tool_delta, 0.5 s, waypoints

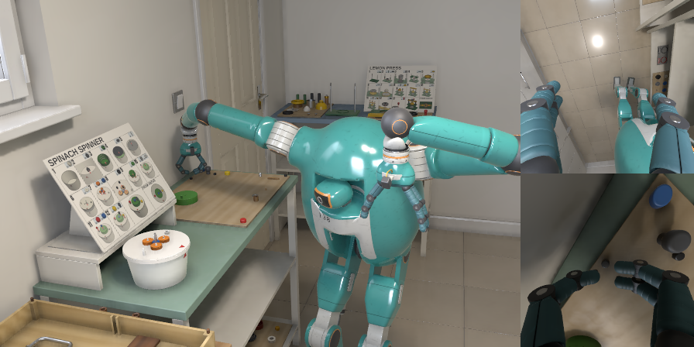R -334 741 2156, -6 100 4, 94 4 33, 18, tips 0 -18 130, 12 17 131, -12 17 131. L 293 541 1173, 0 100 0, -84 0 54, 126, tips 0 75 145, 12 -74 147, -12 -74 147. Base. Camera 775, -2 33 94, 100 5 0

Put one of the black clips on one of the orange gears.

R498497528500500500501t500500500i500500499m500500500 L500500500
